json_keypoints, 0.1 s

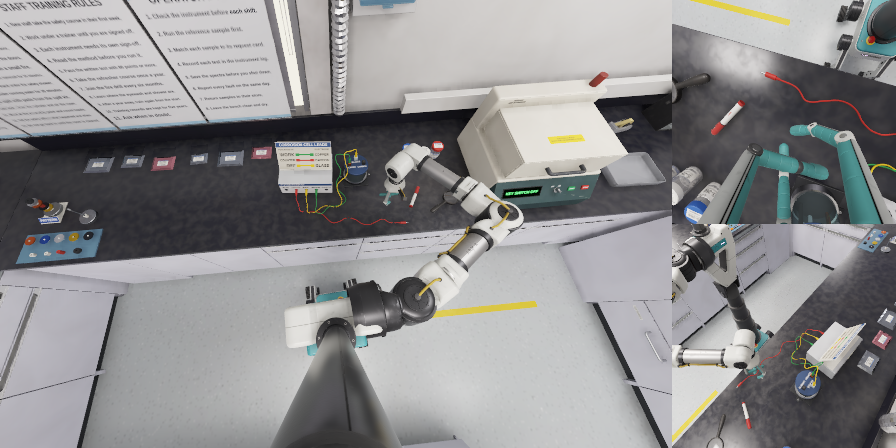R 492 -359 132, 4 -14 -99, 30 95 -12, 46, tips 0 54 155, 15 8 199, -15 9 199. Base. Camera 34 -19 1108, 36 -5 -93, -16 -99 -1
{"arm": {"points": [487.5, -342.0, 251.0, 482.5, -390.5, 136.4, 502.2, -327.7, 128.2], "thumb": [0.0, 53.6, 154.6], "index": [15.4, 8.4, 199.5], "middle": [-15.4, 8.7, 199.3]}, "base": [0.0, 0.0, 0.000]}

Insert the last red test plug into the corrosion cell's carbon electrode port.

{"arm": {"points": [445.0, -337.3, 209.4, 433.9, -406.5, 106.5, 449.1, -345.3, 85.3], "thumb": [0.0, 53.7, 154.5], "index": [15.9, 8.4, 199.6], "middle": [-15.3, 8.7, 199.3]}, "base": [0.1, -0.1, 0.000]}
